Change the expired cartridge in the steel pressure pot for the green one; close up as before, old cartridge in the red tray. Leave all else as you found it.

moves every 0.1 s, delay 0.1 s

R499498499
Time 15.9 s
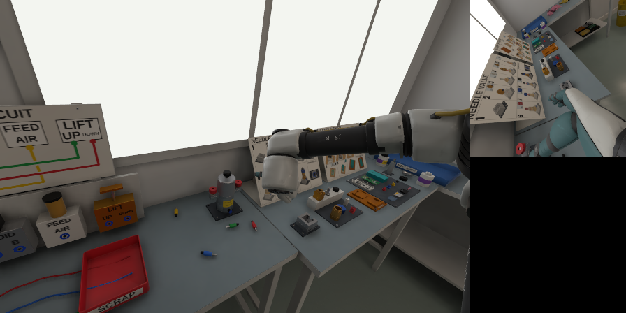C525 R538582382470549582591540510096t515488623i521606624m504606625r487607622l472604602e582511300 E464519

E510500
E535500
R500498498 E565500
E585500
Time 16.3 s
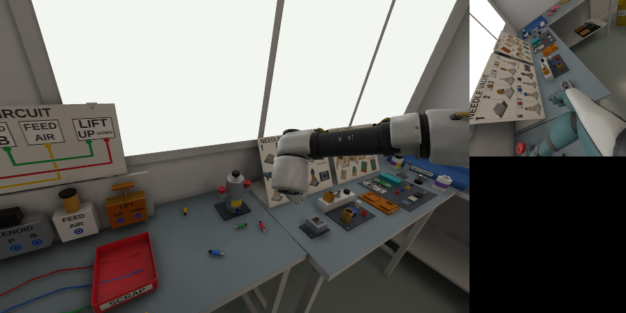C526 R556581377480549585592540499096t515488623i521606624m504606625r487607622l472604602e590511290 E471519

E583500
E559500
hold
hold
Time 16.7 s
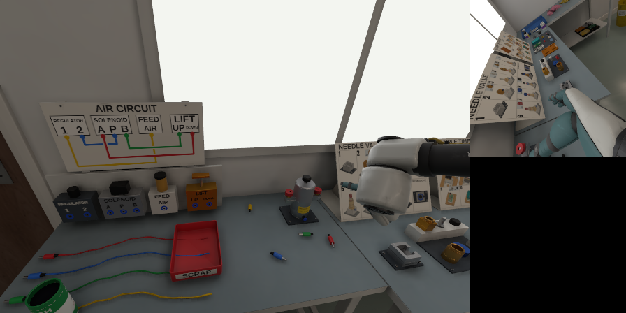C527 R597581354505549587588540473096t515488623i521606624m504606625r487607622l472604602e604511261 E488519

hold
hold
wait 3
R499494499e501498499
R499486498501500500500e500489499
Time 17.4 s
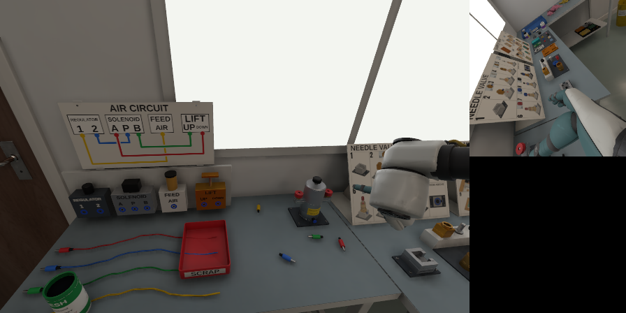C527 R598581353506549587587540472096t515488623i521606624m504606625r487607622l472604602e604510259 E489519

R499477498e497478498
R499471498e496472498
R499471498e495472499
R499473499e495473500
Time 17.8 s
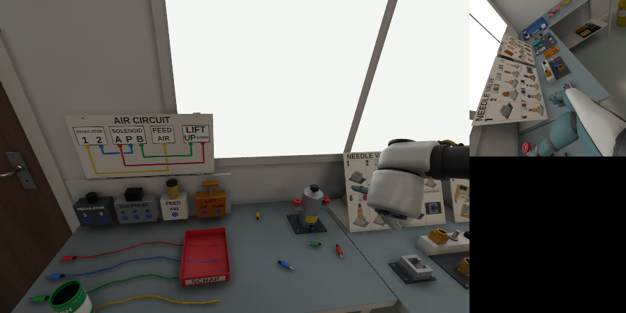C525 R597580357506548587587540472096t515488623i521606624m504606625r487607622l472604602e601508263 E489519

R499478500e495475501
R499478500e496476501
R499479500e496477501
R498482499e496478503
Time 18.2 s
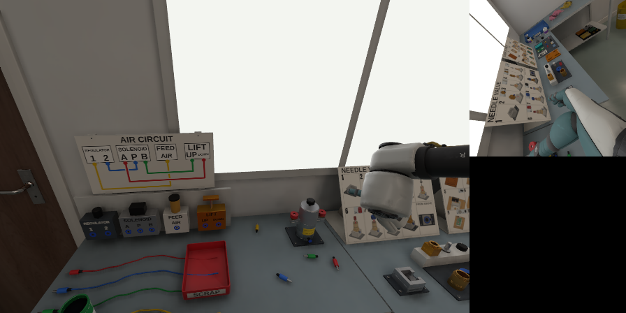C523 R596581362506549587587540472096t515488623i521606624m504606625r487607622l472604602e597506268 E489519

R498489499e496481506
hold
R499498500499500500500
R499500499499500500500
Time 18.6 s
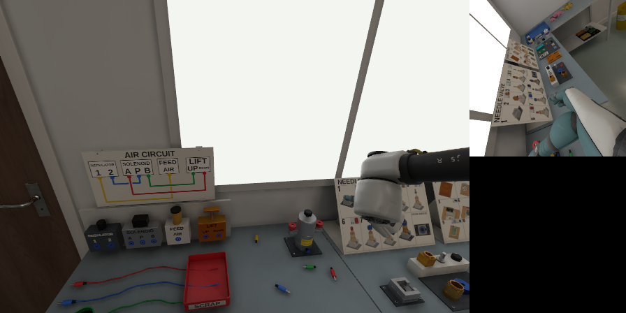C521 R596585365506549587587540472096t515488623i521606624m504606625r487607622l472604602e595508273 E489519

hold
hold
R499497499
Ri499500500m500496500
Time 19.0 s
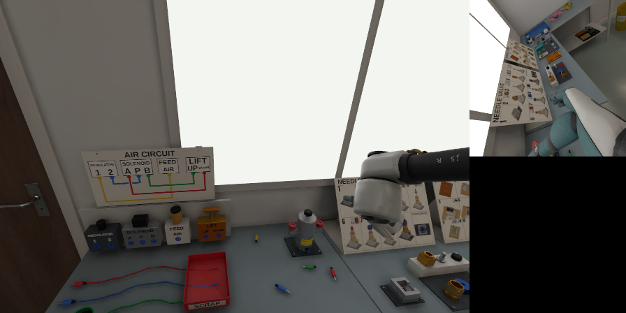C522 R596585364506549587587540472096t515488623i521606624m504606625r487607622l472604602e595508272 E489519

Ri497500500m500476497r500484501l500495502
Ri496500500m501449480r500456492l502471507
Ri495500500m502445456r502438465l506442491
Rm502465456r503452448l507441463
Rm501487473r503478457l505466455
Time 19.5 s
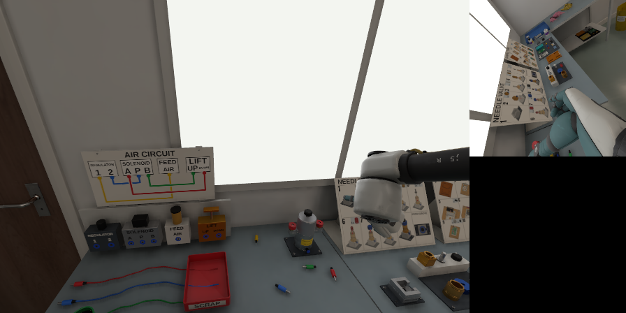C522 R596585365506549587587540472074t515488623i516605624m505549595r488550602l475558604e595508272 E489519

Rr501496479l501493468
Rm500499495l500501489
Rr500500496l501500495
Rl500500496
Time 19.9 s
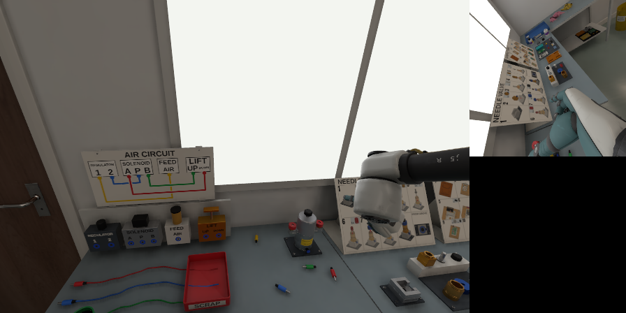C522 R596585364506549587587540472072t515488623i515605624m506544576r490540569l479539563e595508272 E489519

R498499498r500500498l500500498
R497501498500500502500r500500499l500500499
R494504497500500505500
R491508497500500509500
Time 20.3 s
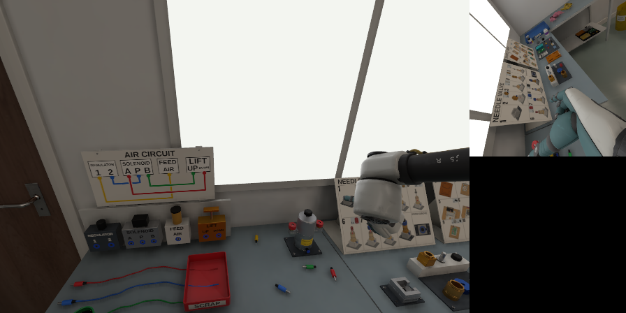C522 R595586364505549587587541472072t515488623i515605624m506544575r490540566l479539560e596508272 E489519

R487511496499500512500
R484513495499500514500
R480514494500500517500
R475515494500500521500
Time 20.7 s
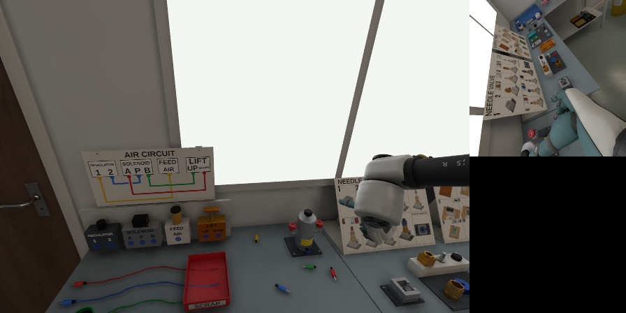C522 R589591363496550586578556471072t515488623i515605624m506544575r490540566l479539560e599512271 E489519

R471514494500500524500
R467512495501500526500
R464509495502501529500
R461505496502502532500
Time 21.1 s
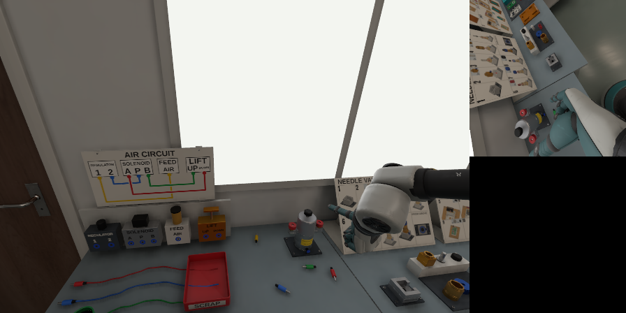C522 R577597361480545587553580471072t515488623i515605624m506544575r490540566l479539560e606519268 E489519

R458500497502503534500
R457493499503504536500
R459485501504505539500
R462478503505506541500
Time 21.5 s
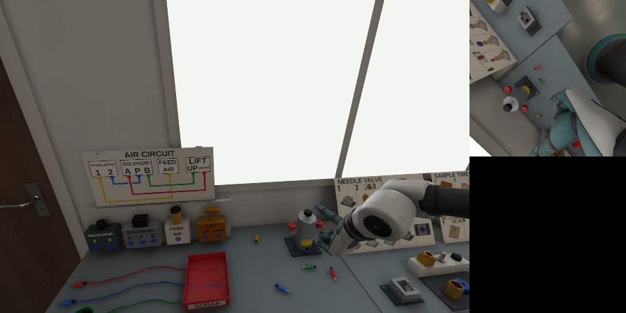C522 R559596361467527590506596473072t515488623i515605624m506544575r490540566l479539560e613530265 E489519

R467471506505508542500
R474465508505510544500
R483460511506512545500
R494454513507514543500
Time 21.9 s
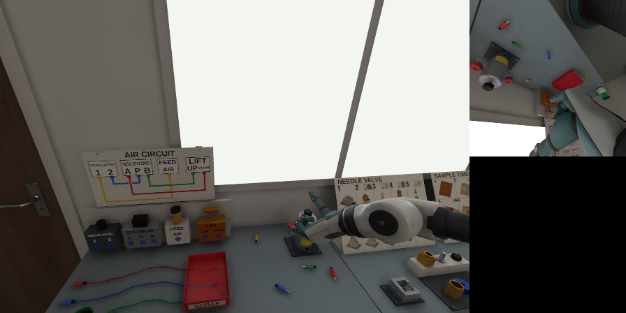C522 R548583364471500596446583483072t515488623i515605624m506544575r490540566l479539560e620547262 E489519

R505448516508516539500
R515446517509517533500
R524446518509519529500e502515497
R531450516508520526500e502512498
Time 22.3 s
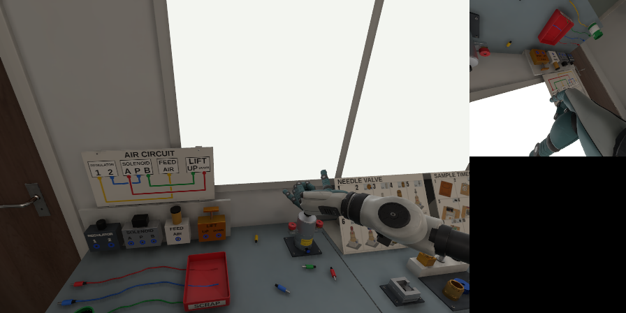C522 R553561371500481598411544508072t515488623i515605624m506544575r490540566l479539560e621554260 E489519

R539459514506523525500
R546466511505524524500
R552475508502526523500
R557485505499527523500
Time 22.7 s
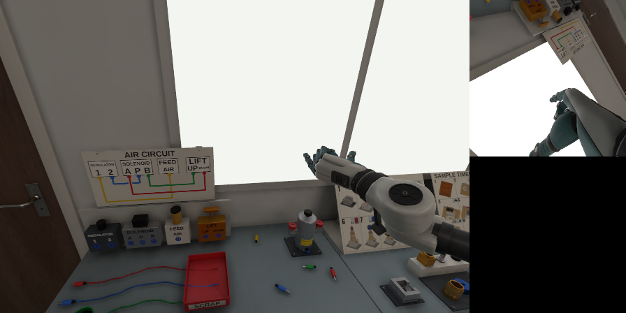C522 R572546377538481590409509541072t515488623i515605624m506544575r490540566l479539560e621556260 E489519

R559494500497528522500
R559504495494529521500
R555513490491529520500
R549521485488527518500
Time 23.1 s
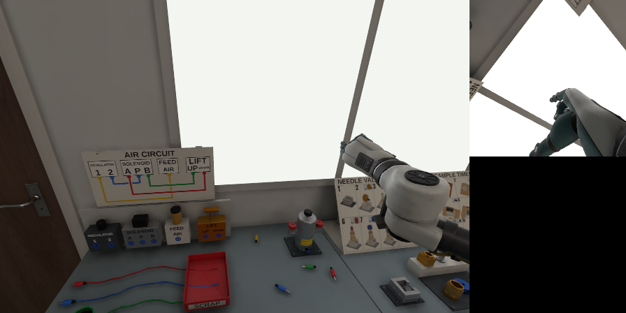C522 R598546375573504568433487573072t515488623i515605624m506544575r490540566l479539560e622559259 E489519

R544527480485526517500
R537532475483524516500
R529534471481523515500
R522535467479521514500
